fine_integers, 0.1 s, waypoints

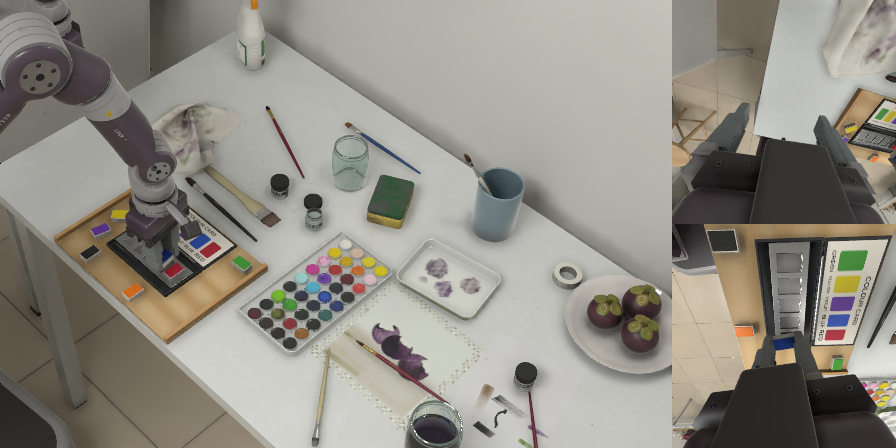R 358 -326 59, 0 0 -100, 100 6 0, 29. L 477 26 147, 0 0 -100, 0 -100 0, 94. Base. Camera -372 -1198 1385, 54 39 -74, 62 -78 4
35828,-32631,5918,21581,22828,-31,2895,47676,2621,14693,-31397,0,33,9400,0,0,0

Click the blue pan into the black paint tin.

36884,-31364,5282,23311,21061,54,92,47668,2617,14683,-31409,1,17,9400,-3,1,1
